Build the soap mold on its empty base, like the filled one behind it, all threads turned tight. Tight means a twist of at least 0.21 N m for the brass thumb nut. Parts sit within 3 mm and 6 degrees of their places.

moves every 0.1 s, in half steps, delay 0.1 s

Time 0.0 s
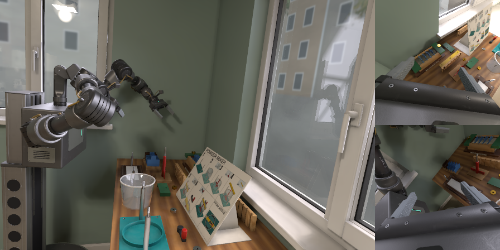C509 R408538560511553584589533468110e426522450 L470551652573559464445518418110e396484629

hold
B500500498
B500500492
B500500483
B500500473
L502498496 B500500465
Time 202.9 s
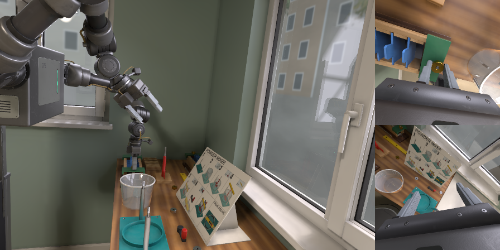C509 R470527467565570529574450455090e437440401 L436616571500600500515500401028e410508611

L500500500500604500500e503496497
L500500500500604500500
L500500500500604500500e500500500
L500500500500606500500e497506503
L500500500500604500500
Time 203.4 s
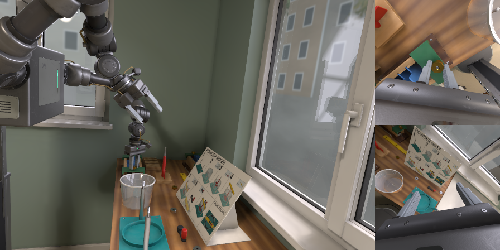C509 R470527467565570529574450455090e437440401 L436616571500600500429500429028e411508611

L500500500500604500500e499498502
L500500500500604500500
L500500500500604500500
L500500500500598500500
L500500500500562500500
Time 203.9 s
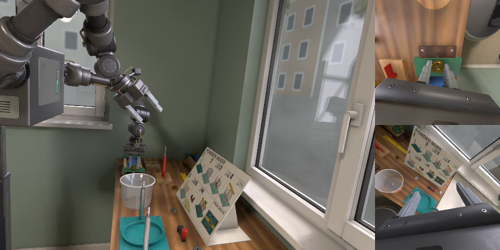C509 R470527467565570529574450455090e437440401 L436616571500600501401500515028e412506610

L500500500500524500500
hold
hold
L500500500500500500511
hold
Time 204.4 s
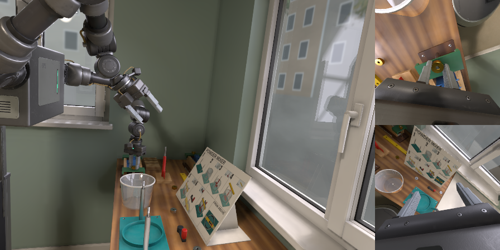C509 R470527467565570529574450455090e437440401 L436616571500600501406500533028e412506610

hold
hold
L498500499498492499500
L498500499500456500500
L499500502500418500500
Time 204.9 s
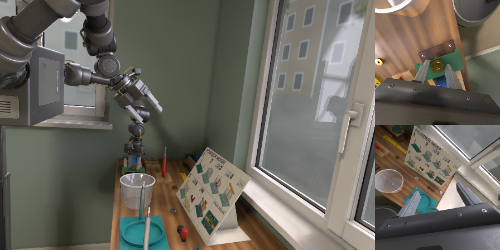C509 R470527467565570529574450455090e437440401 L436616571500600500404500529039e412506610

L500500500500396500500
L500500500500390500500
L500500500500392500500
L500500500500390500500
L500500500500390500500
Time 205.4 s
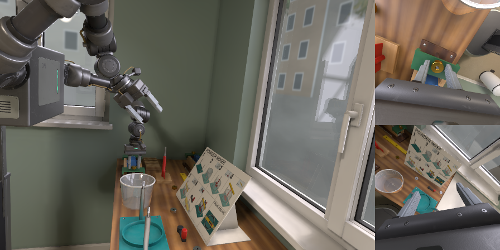C509 R470527467565570529574450455090e437440401 L436616571500600500420500440039e409512613

L500500500500390500500e494510504
L500500500500390500500
L500498500500390500500
L500500500500390500500
L500500500500390500500
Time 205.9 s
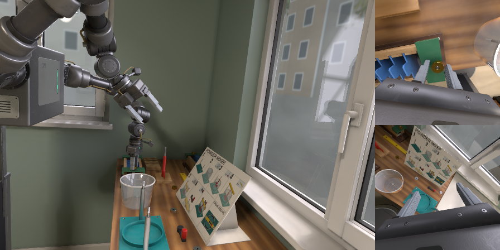C509 R470527467565570529574450455090e437440401 L436616571500600500506500400039e406516614

L500500500500392500500
L498500499499392502500
L500500500499392502500e496512500
L500500500500392500500
L501500498500390500500
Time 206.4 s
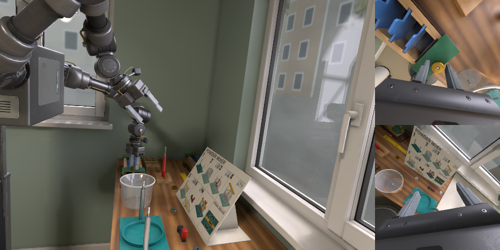C509 R470527467565570529574450455090e437440401 L436616571500600499586500449039e404520615

L498500499500390500500
L499500502500390500500
L500500500500390500500e496512498
L500500500499392502500e505494498
L501498498499392502500
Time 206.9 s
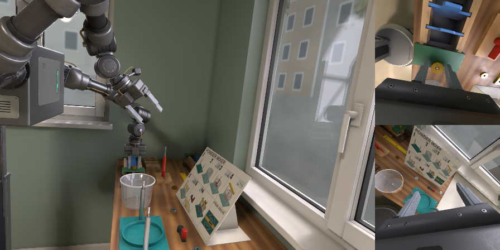C509 R470527467565570529574450455090e437440401 L436616571501600500590500543039e403523615

L501498498500390500500e501502498
L498500499500398500500e501502498
L500500500500434500500
L500500500500474500500
L500500500
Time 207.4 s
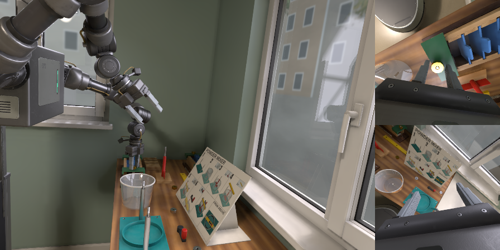C509 R470527467565570529574450455090e437440400 L436616571501600500534500594039e403523615

L500500500500500500485
hold
hold
hold
L500500500500508500500
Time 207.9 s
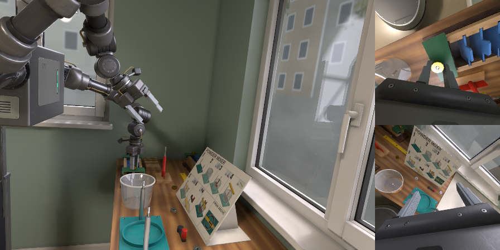C509 R470527467565570529574450455090e437440400 L436616571501600500533500594029e403523615

L500500500500544500494
L500500500500584500500e507484499
L500500500500604500500
L500500500500610500500
L500500500500610500500
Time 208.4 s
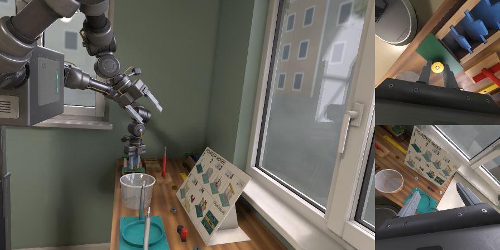C509 R470527467565570529574450455090e437440401 L436616571500600500580500560028e404520615

L499500502500610500500e507482499
L499500502500608500500
L500500500501608498500
L500500500501608498500
L500500500500610500500e511482494
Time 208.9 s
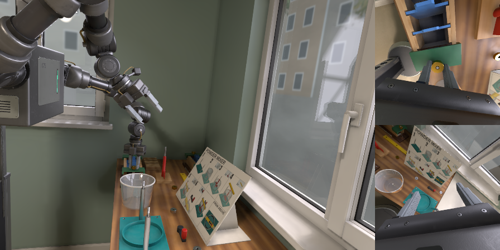C509 R470527467565570529574450455090e437440401 L436616571500600500594500467028e406516614

L500500500500610500500
L500500500501610498500
L500500500501610498500e509482495
L500500500500610500500
L500500500500610500500
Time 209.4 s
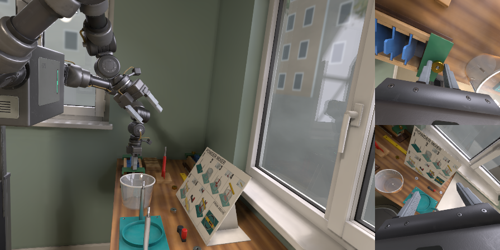C509 R470527467565570529574450455090e437440401 L436616571500600500524500403028e409512613

L500500500500608500500e513480490
L500500500500610500500
L500500500500610500500
L500500500500610500500e503496497
L500500500500610500500
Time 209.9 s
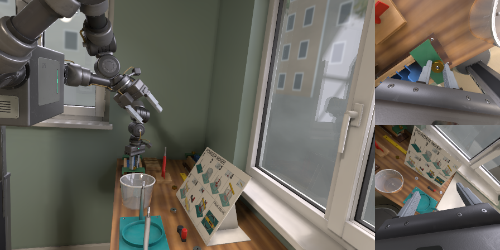C509 R470527467565570529574450455090e437440401 L436616571500600500433500426028e411508611

L500500500500610500500e500500500
L500500500500610500500e497504503
L500500500500608500500
L500500500500600500500
L500500500500566500500
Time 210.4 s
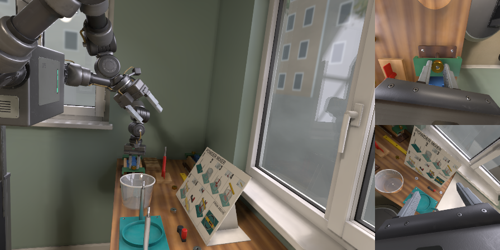C509 R470527467565570529574450455090e437440401 L436616571500600501401500514028e412507610

hold
hold
hold
L498500499500500500511
hold
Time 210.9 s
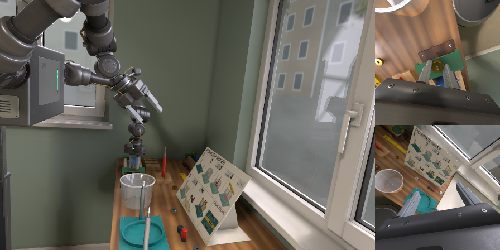C509 R470527467565570529574450455090e437440401 L436616571500600501406500533029e412507610

hold
hold
L500500500498476499500
L500500500500436500500
L500500500500404500500
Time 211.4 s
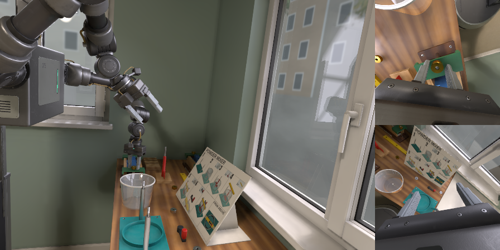C509 R470527467565570529574450455090e437440401 L436616571500600500401500514039e411508611

L500500500500392500500
L500500500500390500500
L500498500500392500500e494512504
L500500500500390500500
L500500500500390500500
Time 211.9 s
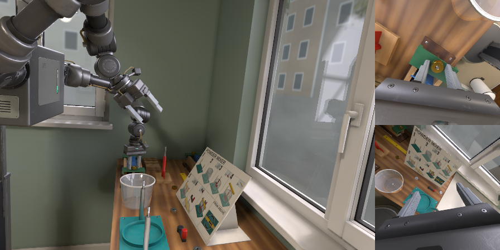C509 R470527467565570529574450455090e437440401 L436616571500600500433500426039e408512613

L499500502500392500500
L500500500500390500500
L500500500500390500500
L500500500500390500500e495512502
L500500500500390500500
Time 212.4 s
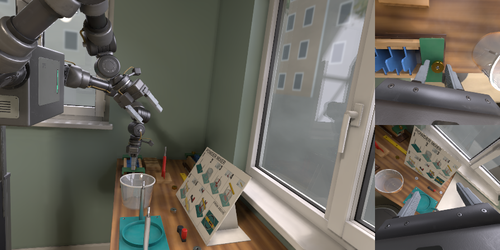C509 R470527467565570529574450455090e437440401 L436616571500600500525500403039e406517614

L501500498499392502500
L498500499499392502500
L500500500500390500500
L500500500500390500500
L500500500500392500500e496510500
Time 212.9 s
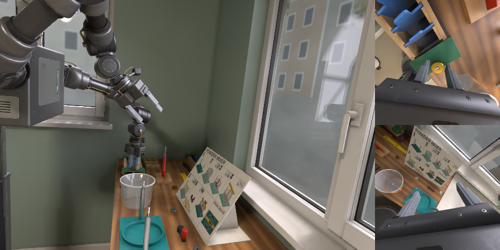C509 R470527467565570529574450455090e437440401 L436616571500600499594500467039e403521615

L500500500500390500500
L500498500500390500500
L498500499499390502500e500500500
L500500500499390502500
L501500498500390500500e500500500
